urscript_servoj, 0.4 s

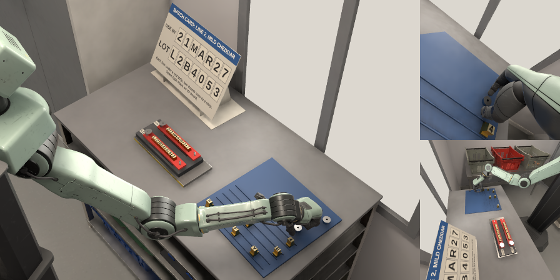R joints 64 38 64 23 -73 -40, 471 -594 812, 0 0 -100, 90 -43 0, 20, tips 19 29 149, 20 83 150, 8 53 90, -13 49 80. Torso joints 587. Camera -517 -743 2249, 62 28 -73, 42 -91 0
servoj([1.1174, 0.6635, 1.1253, 0.4027, -1.2814, -0.6920])
rq_move(212)
set_thumb([0.019, 0.029, 0.149])
set_index([0.020, 0.083, 0.150])
set_middle([0.008, 0.053, 0.090])
set_ring([-0.013, 0.049, 0.080])
set_torso([0.587])

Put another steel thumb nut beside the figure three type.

servoj([1.1176, 0.6596, 1.1209, 0.4041, -1.2723, -0.6960])
rq_move(214)
set_thumb([0.019, 0.031, 0.149])
set_index([0.020, 0.082, 0.150])
set_ring([-0.013, 0.049, 0.079])
